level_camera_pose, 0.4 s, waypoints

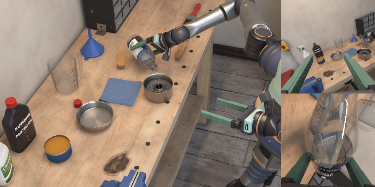R -72 1249 1616, -78 57 27, -62 -76 -20, 70. L 163 967 970, -80 14 58, 60 23 77, 80. Camera 1339, -4 68 73, 100 5 0
R482812654422557527438424480070 L541742492420514558560523577080

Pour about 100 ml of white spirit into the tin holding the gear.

R482812654423557527437425479068
